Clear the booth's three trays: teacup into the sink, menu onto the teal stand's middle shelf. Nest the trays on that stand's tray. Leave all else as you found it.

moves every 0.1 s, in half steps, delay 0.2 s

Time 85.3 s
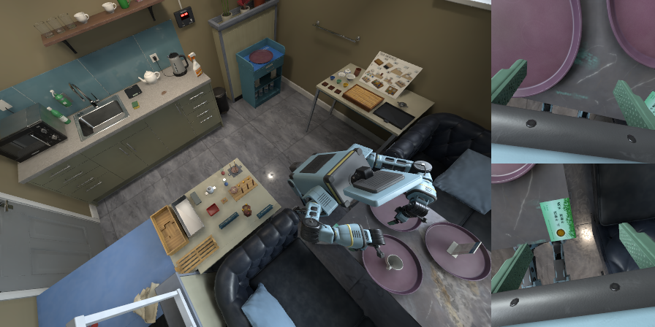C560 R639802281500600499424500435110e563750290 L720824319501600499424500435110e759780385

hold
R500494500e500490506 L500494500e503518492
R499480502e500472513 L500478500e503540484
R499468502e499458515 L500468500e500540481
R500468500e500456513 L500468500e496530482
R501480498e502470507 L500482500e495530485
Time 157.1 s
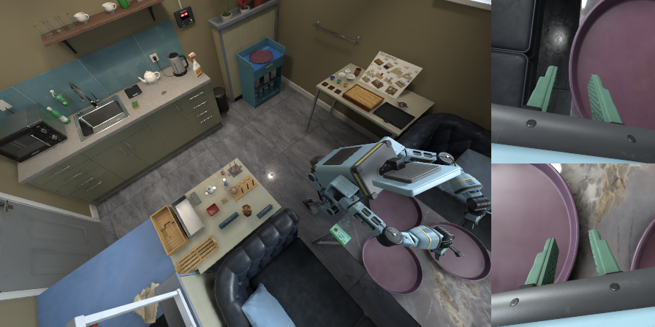C560 R777842261532581451416500446040e684794285 L850843307532581450415500447040e818799410

hold
hold
hold
hold
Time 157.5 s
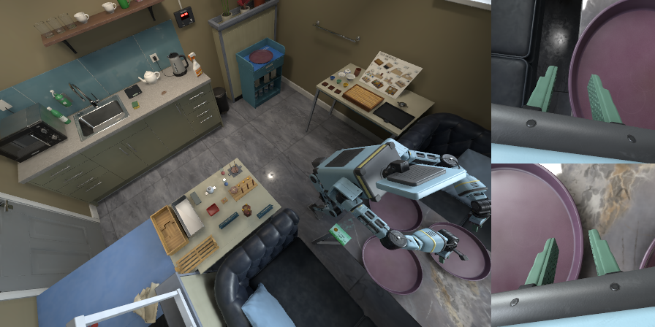C560 R781842257532581451416500446040e686794282 L854843303532581450415500447040e821799407

hold
hold
hold
R502508494 L504508495
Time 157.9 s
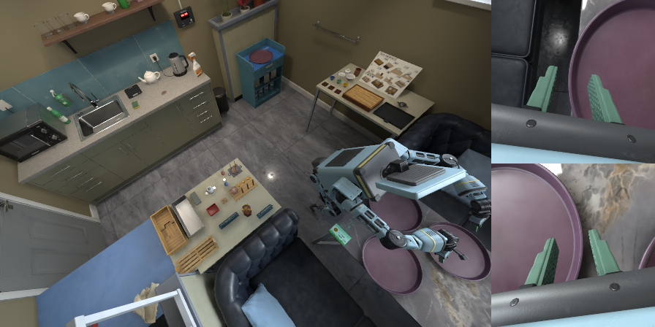C560 R780842257532581450416500446040e686794282 L853842303532581450415500447040e821799407

R505518485 L508520488
R510534472 L515538476
R511544462 L520550467
R513548464 L520554467
R512544472 L518548472
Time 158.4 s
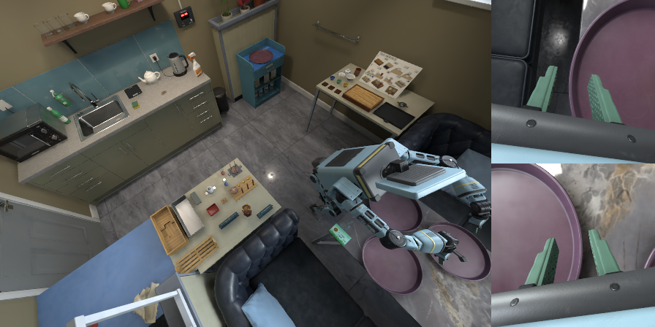C560 R782846254532581451416500446040e688797283 L855847301532581450415500447040e820801403

R509534482 L512536483
R507522487 L506526489
R504514495 L505514493
R503508497500500500460 L504508495500500500460
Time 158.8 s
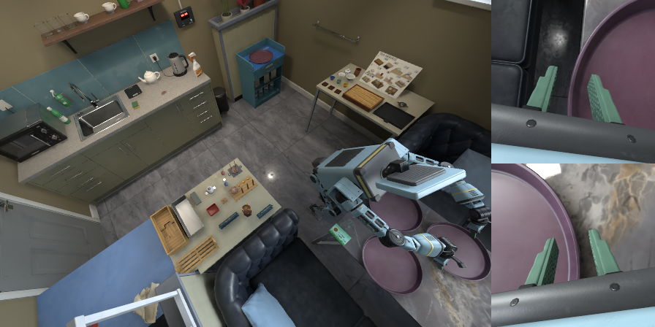C560 R784855248532581451416500446040e691803285 L859856295531581450415500447040e817806395

R498504499 L500504500
R497500503 L496502505
R497498503 L500500506
hold
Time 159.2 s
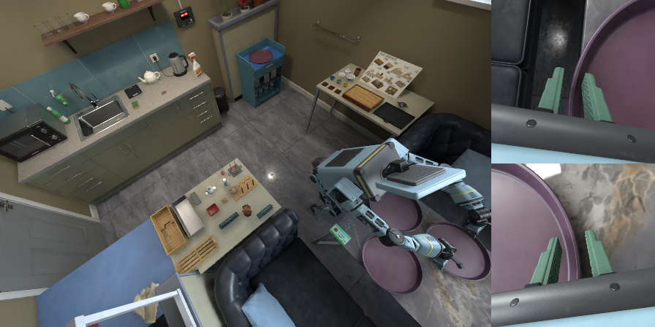C560 R784858247532581451416500446024e692805286 L859859294531581450415500447017e816808394

hold
hold
hold
hold
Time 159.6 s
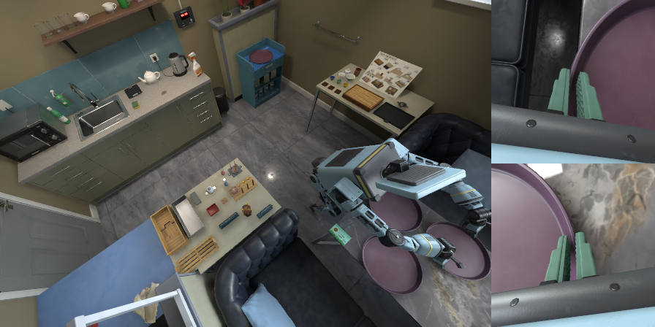C560 R784857247533581451416501446009e691805286 L858859294530581449415499448011e816808395

hold
L505500504
R497488497 L505488504
R497474497 L505474504
R492452497e496466494 L501452503e503470503
R480442495497502503500 L489442500e504464506
